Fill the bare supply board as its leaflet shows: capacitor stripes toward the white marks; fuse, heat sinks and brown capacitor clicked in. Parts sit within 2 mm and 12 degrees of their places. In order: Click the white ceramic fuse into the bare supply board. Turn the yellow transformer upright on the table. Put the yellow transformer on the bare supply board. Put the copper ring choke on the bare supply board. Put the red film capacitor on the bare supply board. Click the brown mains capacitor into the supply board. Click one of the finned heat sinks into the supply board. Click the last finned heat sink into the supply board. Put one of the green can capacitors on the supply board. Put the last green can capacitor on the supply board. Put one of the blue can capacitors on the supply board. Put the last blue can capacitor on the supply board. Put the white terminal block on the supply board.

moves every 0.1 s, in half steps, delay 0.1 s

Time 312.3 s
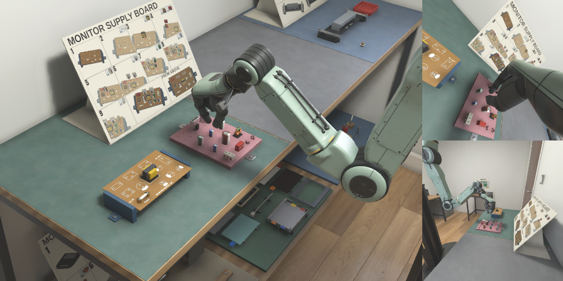C536 R516685534511598518425496567000t520542648i521571649m508552589r487548579e599676474

R561528563486500511500
R558540558487502513500t500499500i500501500
R548542548489502511500
R531532531493500507500
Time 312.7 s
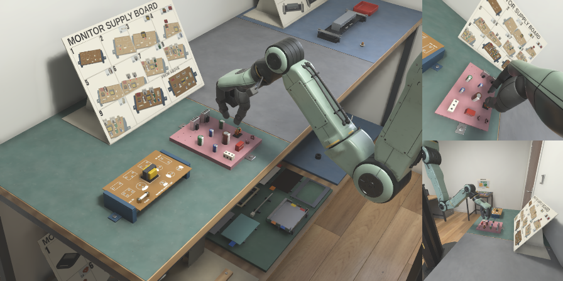C536 R530692548500600504426497567006t519538649i521574650m508552590r487548580e608677474

R517518517
R507508507
R500502500500502500500
hold
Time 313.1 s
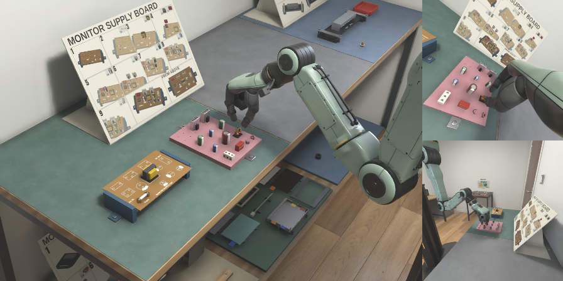C536 R533696551497600502426496567006t519538649i521574650m508552590r487548580e609677473

hold
R500506500
R500514500
R500524500
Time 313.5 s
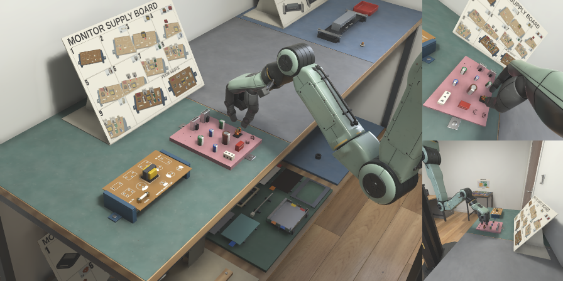C536 R533696551497600502426496568006t519538649i521574650m508552590r487548580e609677473

R500532500
R500528500
R500518500t500502500i500499500
R500510500t500505500i500496500
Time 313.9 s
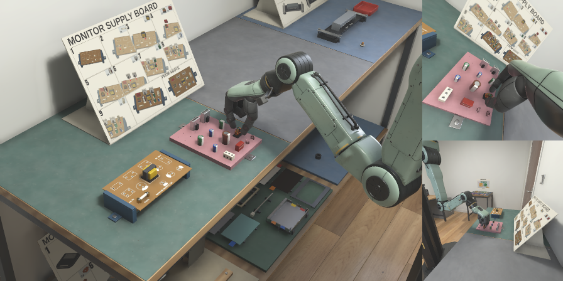C536 R533702551497600502426497568006t519538649i521574650m508552590r487548580e611677471

R500506500t500505500
Rt500505500i501496500
Rt500505500i501496500
Rt500499500i500498500
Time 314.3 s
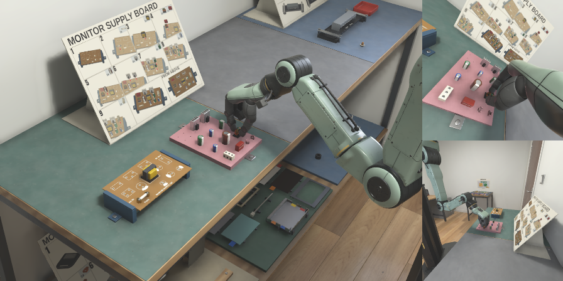C536 R533704551497600502426496568000t520543649i522570650m508552590r487548580e611677471

Rt500504498i500496498m500500499
Rt501509497i501492497m500500497r500500497
Rt501514495i502489496m500499496r500500496
Rt501513496m500500496
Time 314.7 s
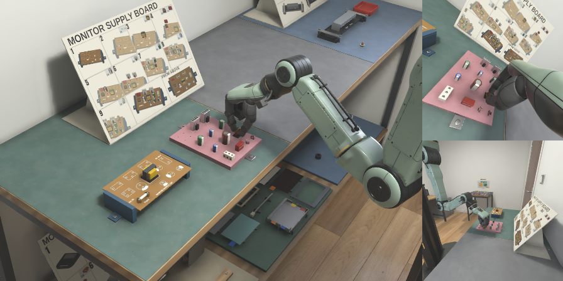C536 R533704551497600502426496568000t520543648i522569650m508552588r487548579e611677471

R500494500m500500496r500500497
R500484500m500500496r500500497
R500466500m500500496r500500497
R497452497m500500496r500501497
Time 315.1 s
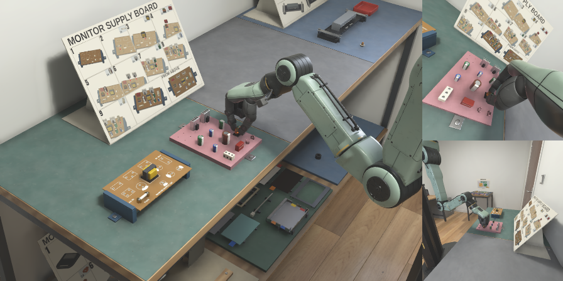C536 R533701551497600502426496568000t519544648i522569650m508552583r487549574e610677472

R489442489m500500496r500501497
R480438477
R464444462m500501497r500501497
R447456445
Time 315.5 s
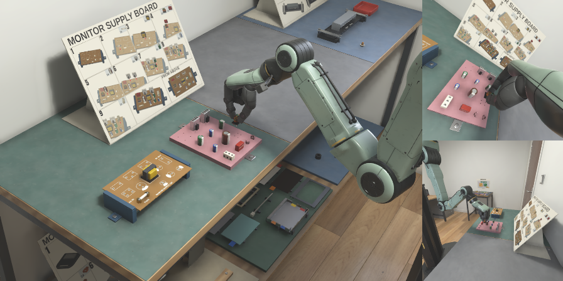C536 R530689548497600503427496568000t519544648i522569650m508552578r487550570e606677475

R437472432
R432486427m500501499r500502498
R429496424
R427500423
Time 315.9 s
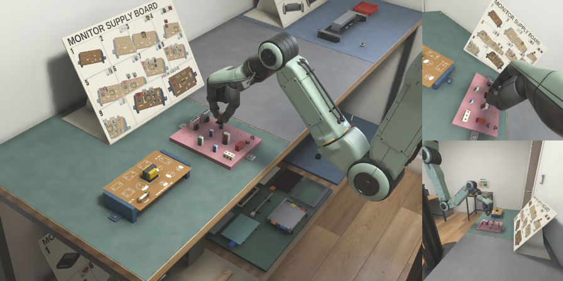C536 R516683533497600503427496568000t519544648i522569650m508554576r487551568e601676474

R427500423
R429498424
R429500424
R429500424
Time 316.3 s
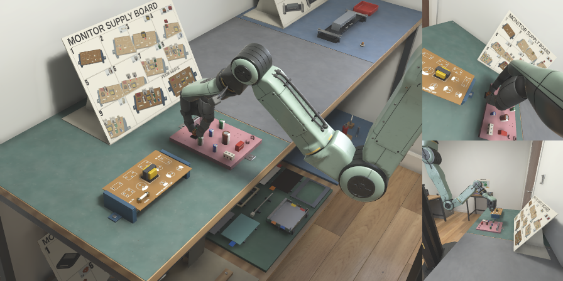C536 R500683516498600503427496568000t519544648i522569650m508554576r487552567e593675473

R429500424
R427498423
R429500424
R429504424t502511497
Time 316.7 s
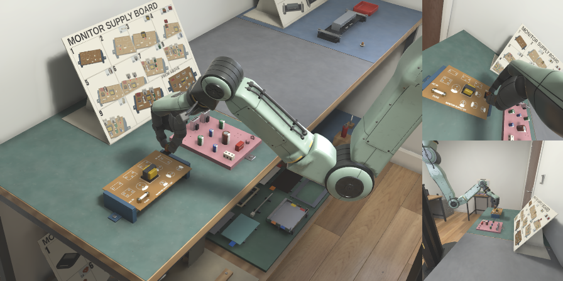C536 R484683498498600503427496568000t519544648i522569650m508554576r487552567e582672469

R435512427
R439522434
R452536449
R467542465
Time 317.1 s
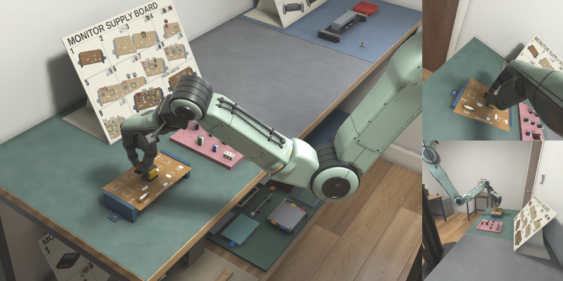C536 R470687483498600503427497568000t520544648i522569650m508554576r487552567e574669465

R484534482
R494520492
R499510499
hold
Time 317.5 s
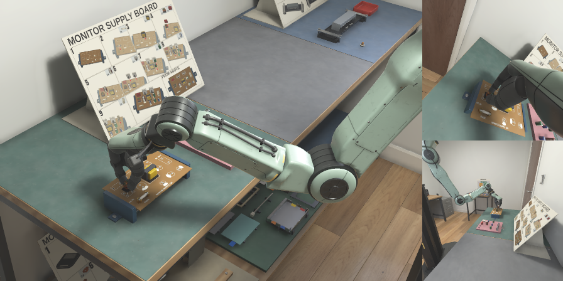C536 R467694479498600502426497568000t520544648i522569650m508554576r487552567e574669464

R501500501
hold
hold
hold
R500502500
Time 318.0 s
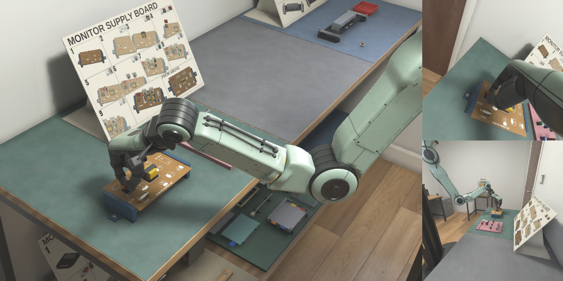C536 R467694479497600502426496568000t520544648i522569650m508554576r487552567e574669464

R501504501501502501500
R500506503
R500506503
R500506503
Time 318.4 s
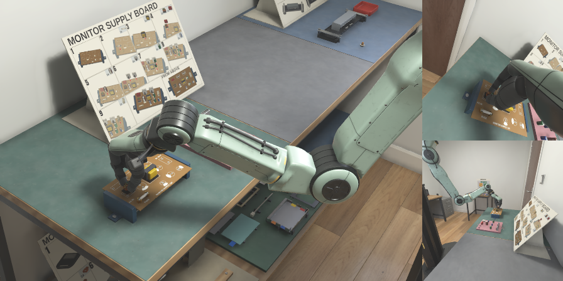C536 R467695480497600503427495568000t520544648i522569650m508554576r487552567e575669464

R500504500
hold
hold
hold
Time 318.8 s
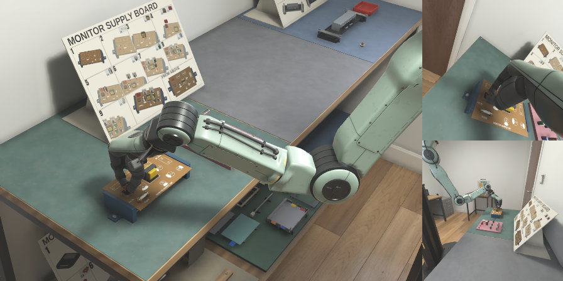C536 R467695480497600503427496568000t520544648i522569650m508554576r487552567e575669464

R500506500
R500512500t502508497i501492497
Rt500503499i500497499
R500500500t501500500i500501500
Rt500499500
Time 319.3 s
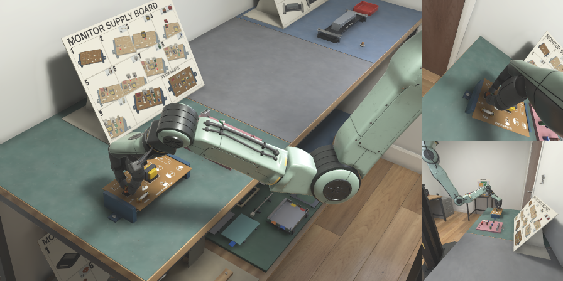C536 R467697480496600503427495568000t520543648i522570650m508554576r487552567e575669464

Ri500501500
Rt500499500i500501500
Rt500498500i499502500
Ri500502500
R500492500
R500482500t500498500i500502500m500498504r500498505
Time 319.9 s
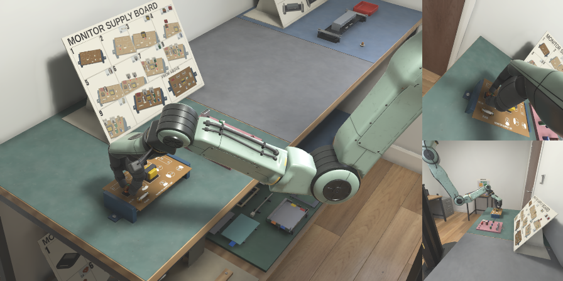C536 R467697480497600503427496568004t519541649i521572650m508554576r487552567e575669464

R500468500t500498500m500497506r500496508
R503458500t500498500m500499509r500497509
R510460507499500501500r500499507
R521470518496500501500m500500504r500500505
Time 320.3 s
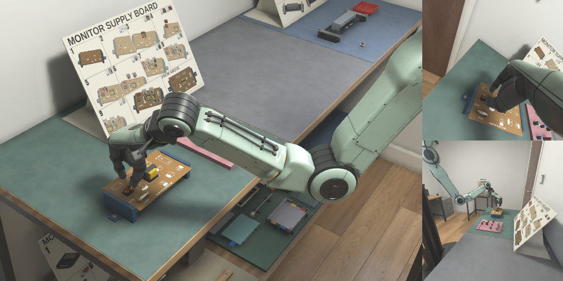C536 R468688480496600502427495568006t519538649i521574650m509552585r487548577e574668464

R537484534494500503500i499501500m499500503
R553494546492500506500m499500503
R568500559490500507500
R577500565489500509500m500501502
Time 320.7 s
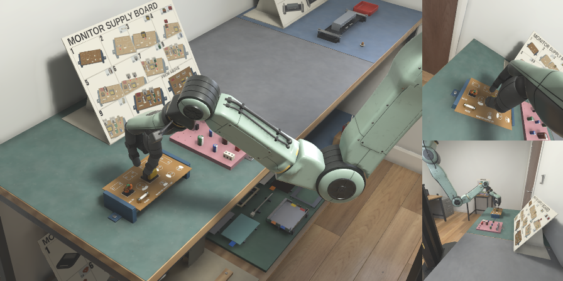C536 R479686490492600497427496568006t519538648i521575650m508552588r487548579e583672468

R580500567486502509500
R580500567487502507500
R580502567489500509500
R580502567489500509500
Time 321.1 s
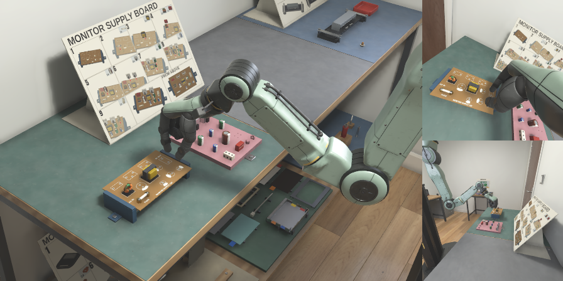C536 R496686504485598487427498569007t519538648i521575650m508553589r487548579e599676471

R578502566489502509500
R575502566489502509500
R574504565490500507500
R572504560490500507500
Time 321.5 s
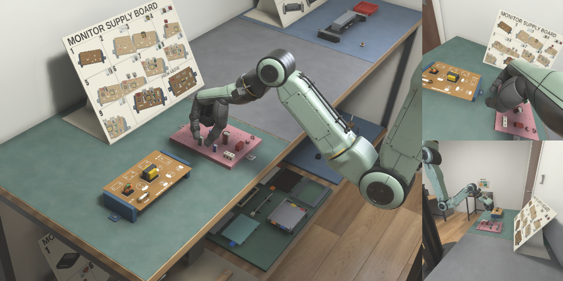C536 R512686519478595478428499569007t519538648i521575650m508553589r487548579e610677470

R572512560489502506500
R571522562489502506500
R567532558490500507500
R560540551492500506500
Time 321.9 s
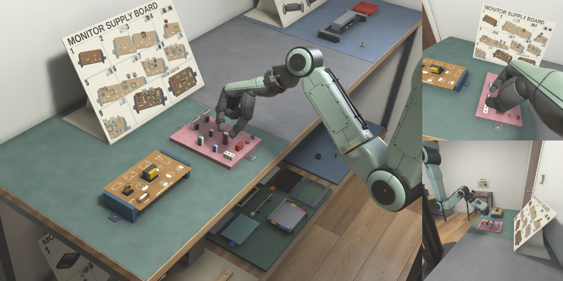C536 R526689530473592471428501570007t519538648i521575650m508553589r487548579e613677469

R545536539493502504500
R530524527
R517512514499500501500
R507506504
